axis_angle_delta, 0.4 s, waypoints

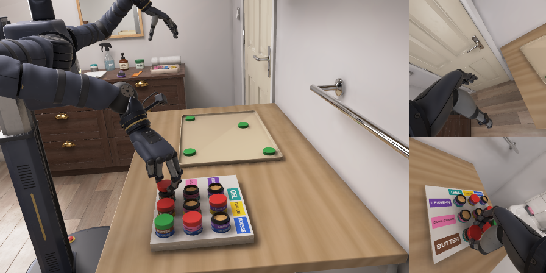R 292 -575 71, 0 0 -100, 49 -87 0, 33, tips 15 23 124, 24 71 125, 7 71 125, -10 43 56, -22 42 51. L 495 269 320, 0 0 -100, -100 0 0, 96, tips 15 12 123, 21 -106 124, 4 -106 125, -13 -107 122, -28 -104 102. Base. Camera 183 -1261 467, 28 88 -38, 95 -32 -6

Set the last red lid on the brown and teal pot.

right position: 0.0 0.0 -1.2; gripper: 1.7; thumb: 0.2 1.7 -0.4; index: -0.2 -0.8 -0.2; middle: 0.0 -0.9 -0.3; ring: 0.0 0.0 0.0; little: 0.1 -0.1 0.1
left position: 0.0 0.0 0.0
base: 0.0 0.0 0.0
